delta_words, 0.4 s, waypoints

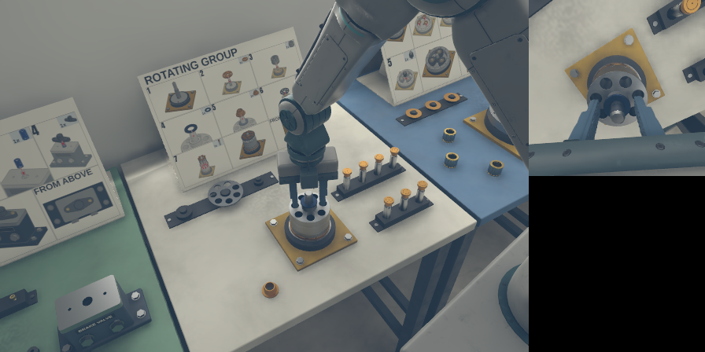R 30 636 582, 1 100 0, 100 -1 3, 45. Camera 746, -7 69 72, 100 10 0

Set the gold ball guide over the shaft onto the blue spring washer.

R up 23 near 1
